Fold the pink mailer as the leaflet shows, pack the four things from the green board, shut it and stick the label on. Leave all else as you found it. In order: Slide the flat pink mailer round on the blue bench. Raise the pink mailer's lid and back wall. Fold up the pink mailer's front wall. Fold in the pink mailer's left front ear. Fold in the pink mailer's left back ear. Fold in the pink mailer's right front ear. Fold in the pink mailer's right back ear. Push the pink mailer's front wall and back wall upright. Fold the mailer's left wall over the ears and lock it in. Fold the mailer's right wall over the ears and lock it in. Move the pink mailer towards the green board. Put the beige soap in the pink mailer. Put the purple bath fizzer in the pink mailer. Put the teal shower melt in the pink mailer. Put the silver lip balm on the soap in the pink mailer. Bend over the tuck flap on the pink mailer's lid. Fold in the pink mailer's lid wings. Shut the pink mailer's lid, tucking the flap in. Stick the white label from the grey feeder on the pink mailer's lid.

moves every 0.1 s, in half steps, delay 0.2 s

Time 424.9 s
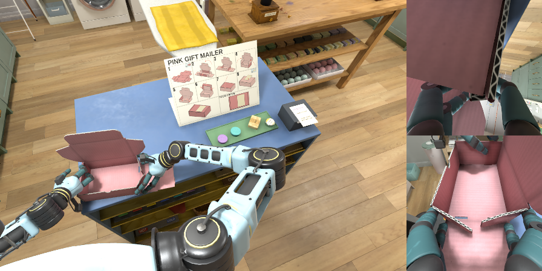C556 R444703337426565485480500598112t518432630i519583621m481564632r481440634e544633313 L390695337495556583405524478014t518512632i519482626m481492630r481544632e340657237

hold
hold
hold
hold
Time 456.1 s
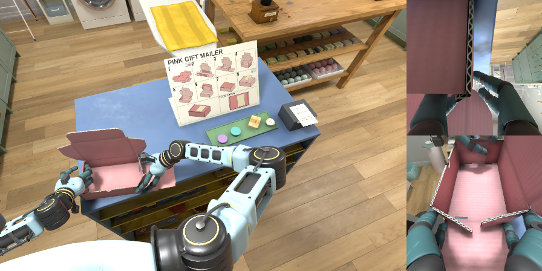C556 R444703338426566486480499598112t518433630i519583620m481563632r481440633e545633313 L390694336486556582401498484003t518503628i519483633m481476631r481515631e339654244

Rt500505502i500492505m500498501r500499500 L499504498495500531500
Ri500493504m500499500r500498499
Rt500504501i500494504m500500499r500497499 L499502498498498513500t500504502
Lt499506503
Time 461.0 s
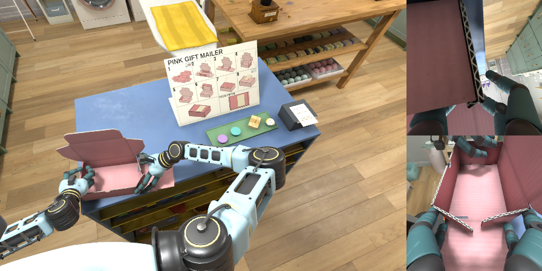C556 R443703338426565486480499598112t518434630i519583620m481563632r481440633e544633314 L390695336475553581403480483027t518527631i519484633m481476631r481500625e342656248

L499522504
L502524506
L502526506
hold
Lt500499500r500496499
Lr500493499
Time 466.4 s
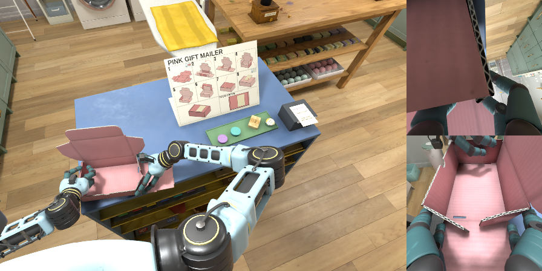C556 R443703338426565485481501598112t518423626i519585620m481569629r481437633e544633313 L391694336475554580403480484022t518526631i519488632m481476631r481505630e342656249

Ri500495503
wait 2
Ri500493504
Ri500492505
Ri500493505
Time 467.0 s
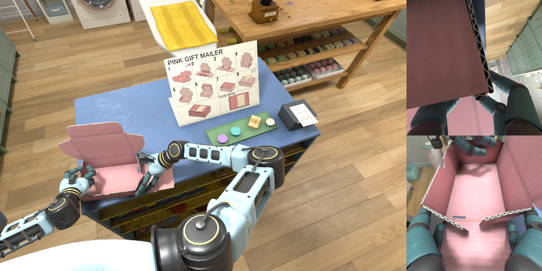C556 R443703338426565485481501598112t518421625i519585619m481569629r481436632e544633314 L391694336475554580403480484023t518526631i519487632m481476631r481502628e342656249

Ri500495504
Ri500496503
hold
L500500500
L500506500
L499510503
L499516503
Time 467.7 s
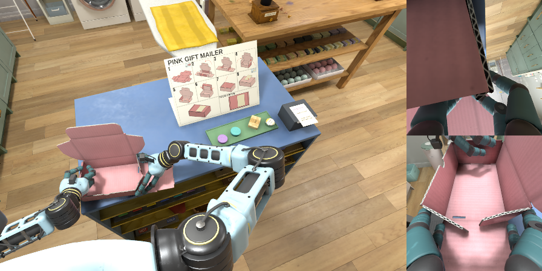C556 R443703338426565486481500598112t518421625i519583621m481569630r481436632e544633313 L391694336475554580403480484023t518526631i519487632m481476631r481502628e342656249

L499520503r500506503
Lr500509504
L497518503r500510505
Lr500509505
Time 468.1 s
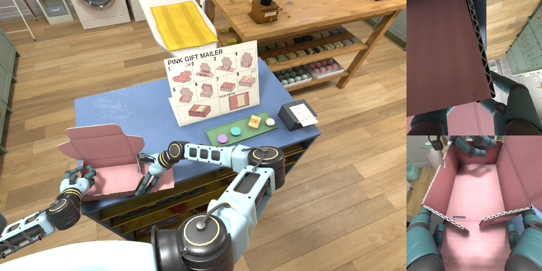C556 R443703338426565486481500598112t518421625i519583621m481569630r481436632e544633314 L391694336475553581403480484022t518526631i519488632m481476631r481502627e342656249

Rr500497499 Lr500507504
Lr500506504
hold
hold
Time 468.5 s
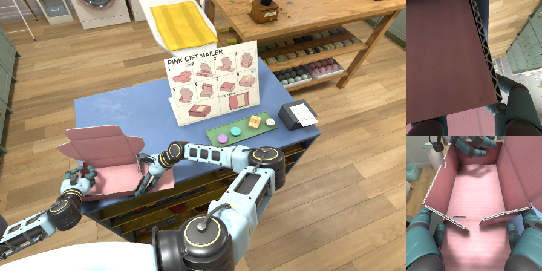C556 R443703338425565485481500598112t518421625i519583621m481569629r481437632e544633314 L392695336475552582403479484020t518526631i519489632m481476631r481504628e343656249

hold
L495518504
L495520504
L497522505
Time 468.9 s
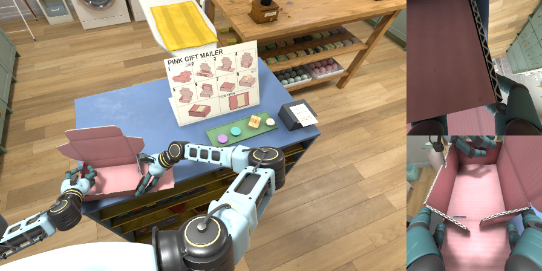C556 R443703338425565485481500598112t518421625i519583621m481569629r481437632e544633314 L392695336475552582403479484020t518526631i519489632m481476631r481504628e343657249

hold
L497522505
hold
hold
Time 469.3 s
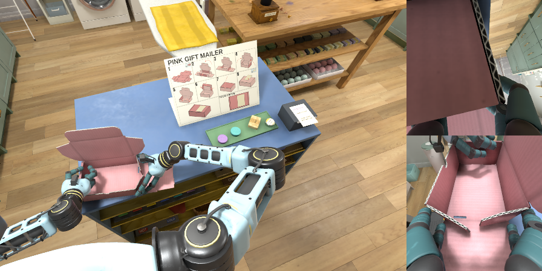C556 R443703338425565485481500598112t518421625i519583621m481569629r481437632e544633314 L392695336475552582404479484020t518526631i519490631m481476631r481505628e343657249

hold
hold
hold
hold
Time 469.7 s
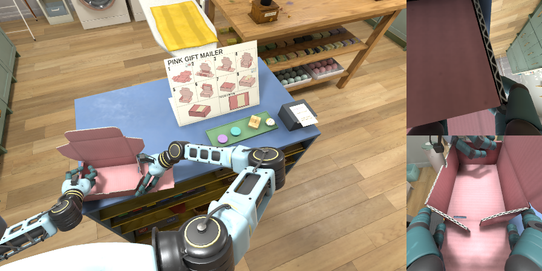C556 R443703338425565485481500598112t518421625i519582621m481569629r481437632e544633314 L392695336475552582404479484019t518526631i519491631m481476631r481505628e343657249

L496522506
L496524506
hold
Li500507497r500499502
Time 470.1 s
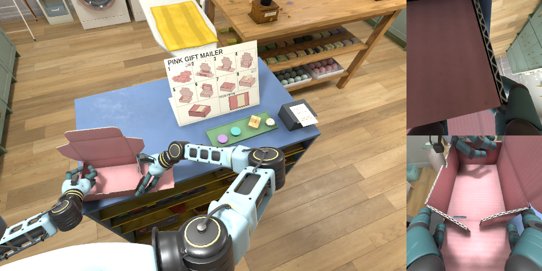C556 R443703338425565485481500598112t518421625i519582621m481569629r481437633e544633314 L392695336475552582404479484019t518526631i519491631m481476631r481505628e343657249

L497516505i500509496r500497502
L499508503r500495501
L501502502i500509496r500493500
L503496501r500493500
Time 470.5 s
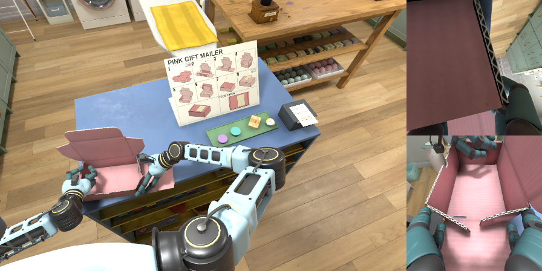C556 R443703337425565485481500598112t518421625i519582621m481569630r481437633e544633314 L392695336475552582404479484018t518526631i519491631m481476631r481505629e343657249

L503494501r500496501
Ri500497502r500499500 Lr500505501
Ri500498501
L497496499
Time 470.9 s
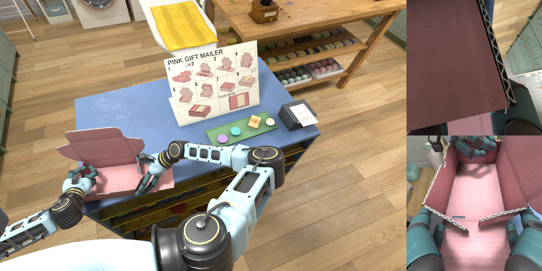C556 R443703338426565485481500598112t518421625i519581623m481568630r481435632e544633314 L393695337475554580403479484016t518526631i519494630m481476631r481499629e343657250

Lr500505500
Lr500508501
Li500504498r500507501
L497498497i500501500r500502501
L497496497t500501500i500498500m500499500r500500501
L496496495499500498500t500504500i500496500m500496500r500503501
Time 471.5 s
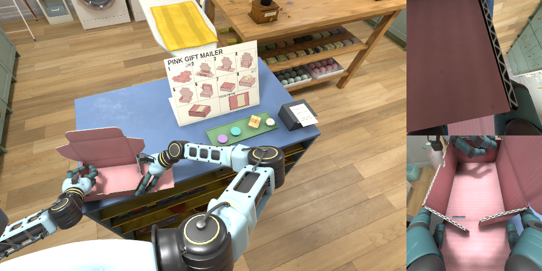C556 R443703338426565485480500598112t518421625i519581622m481568630r481436632e544633314 L393694336476554580403479485014t518526631i519496629m481476631r481503627e343657250

L498494494497500497500t500506500i500495500m500494500r500505501
L500494494492498490500t500516500i500470501m500484500r500534503
L500494494489498485500t500513500i500465500m500487500r500535503
L500496494482496483500t500506500i500474501m500492500r500528502
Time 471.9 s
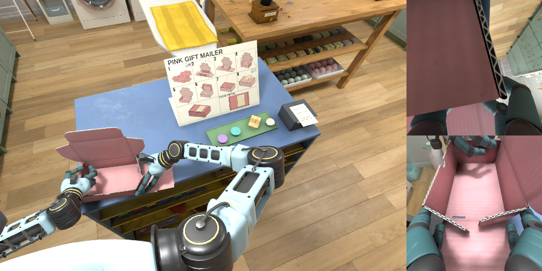C556 R443703338426565485480500598112t518421625i519580623m481568630r481435632e544633314 L392694336476556579403481484030t518533631i519487630m481470631r481510629e343656249

L499498496477496480500t500499500i500489500
L499502496466496480500
L501504497459496478500
L503506497453498478500
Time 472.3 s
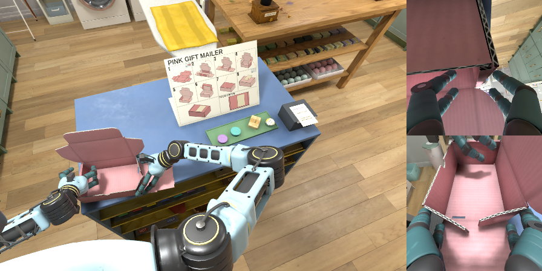C556 R443703338426565485480500598112t518421625i519580623m481568630r481435632e544633314 L392693335480565574402488484061t518539631i519462631m481462631r481537631e342655249

L506508498449498479500
L506510498449498481500e510486543
L506512498450498483500
L506514498453498484500
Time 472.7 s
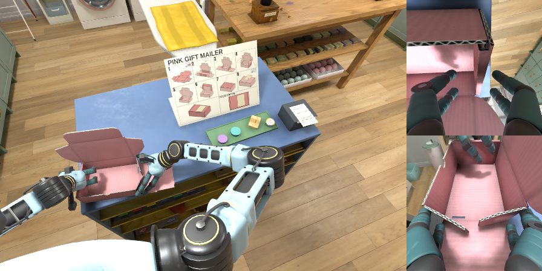C556 R443703338426565485480500598112t518421625i519580623m481568630r481435632e544633314 L393695334487582555401495484060t518538631i519462631m481462631r481538631e342654253

L508516498453498486500
L508518498455500490500
L507520496455500492500
L508522498455500492500
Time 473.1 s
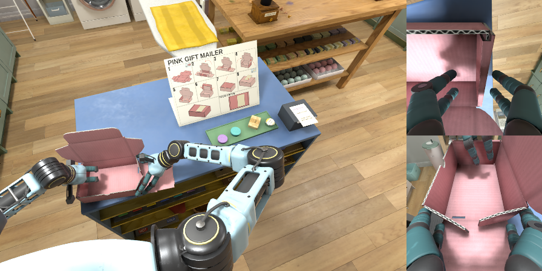C556 R443703338426565485480500598112t518421625i519580623m481568630r481435632e544633314 L393698334494594533401499484060t518538631i519462631m481462631r481538631e344652260

L507524496457500491500
L508526498464500493500
L507530496475500495500
L503530497485500499500
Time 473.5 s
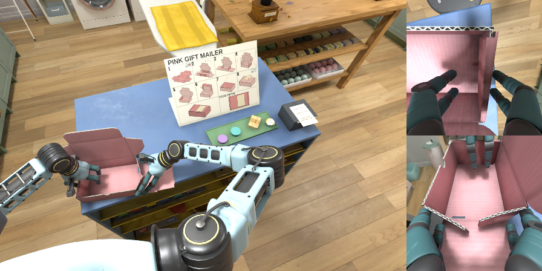C556 R443703338426565485480500598112t518421625i519580623m481568630r481435632e544633314 L395702333499600507401500484060t518538631i519462631m481462631r481538631e350652267

L503532497
hold
L499516498
Lm500499500
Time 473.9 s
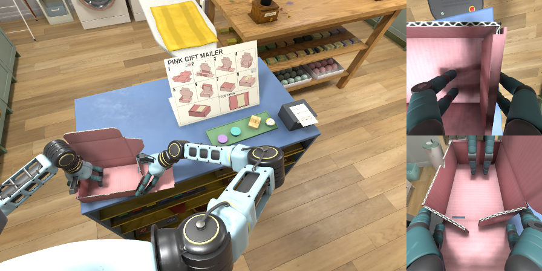C556 R443703338426565485480500598112t518421625i519580623m481568630r481435632e544633314 L395705332500600501401500484060t518538631i519462631m481463631r481538631e352653269

Lm500498500
hold
Li500499501
Lm500498501
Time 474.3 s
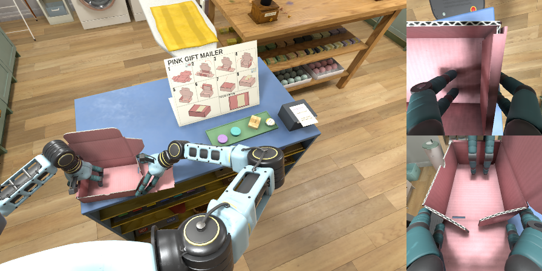C556 R443703338426565485480500598112t518421625i519580623m481568630r481435632e544633314 L395706332502600501401502484060t518538631i519463631m481463630r481538631e352653269

R501506497i500499500
R501504497t500499499i500501499m500501499r500499499 Lm500497501
R501502497t500497497i500504497m500504498r500496498 Li500498501
R501500497t500495496i500506496m500506497r500494497
Rt500488491i500515490m500521487r500475485
R501498497t500489492i500512492m500525483r500468479 Lm500497501
R501496497t500493494i500507495m500517488r500468475 Lm500497501
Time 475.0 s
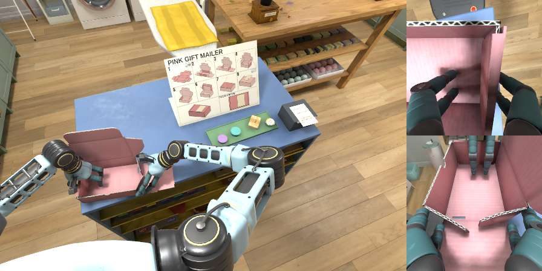C556 R443703338426566485480500598112t518416621i519587618m481574627r481432630e544633314 L395706332502600501401502484060t518538631i519462631m481462631r481538631e352653269

R504492501t500498499i500498502m500507495r500489491
R520484504t500501501i500496503r500500499
R538476507 Li500498502
R553468508m500499500r500503501
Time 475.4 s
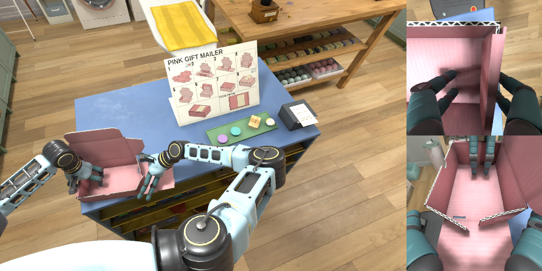C556 R444702337426566485480500598112t518409616i519593615m481590616r481407615e545633313 L395706332502600501401502484060t518538631i519462631m481462631r481538631e352653269

R560464510
R563462511 Lm500497501
R560464510
R544474507 Lm500496501
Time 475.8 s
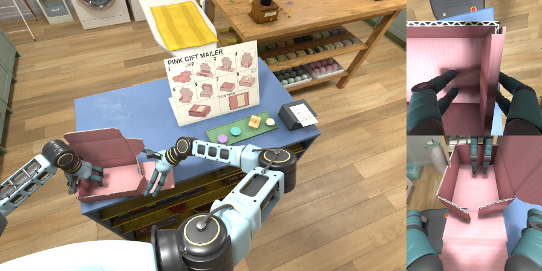C556 R452698339426566485480500598112t518410616i519590616m481588617r481412618e550630310 L395706332502600500401502484060t518538631i519462631m481462631r481538631e352653269

Rr500497498
R509494501 Li500498501
hold
Rm500503498 Lm500496500
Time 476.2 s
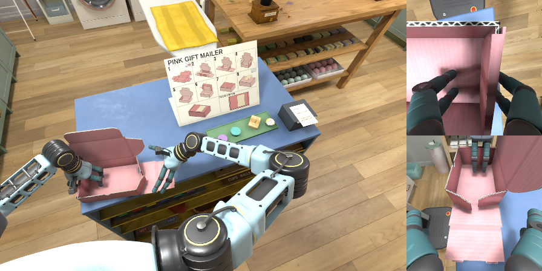C556 R458694340426566485480499598112t518410616i519590616m481587618r481412618e555626306 L395706332502600501401502484060t518538631i519462632m481462632r481538631e352653269

Li500498500
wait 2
R499500503
R499502503
hold
Lm500496501
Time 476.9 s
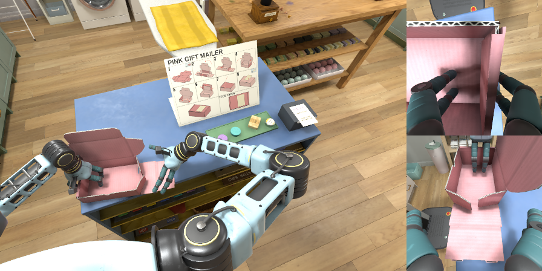C556 R458694340426566485480500598112t518410616i519590616m481590616r481410616e555626306 L395706332502600501401502484060t518538631i519462631m481462631r481538631e352653269

hold
hold
R509494495501500485500t500511506i500488507m500487508r500513508 L502514493
R516490492505502471500 L504514486
R524484490507502458500t500511507i500488508m500488508r500512508 L506514479m500495501
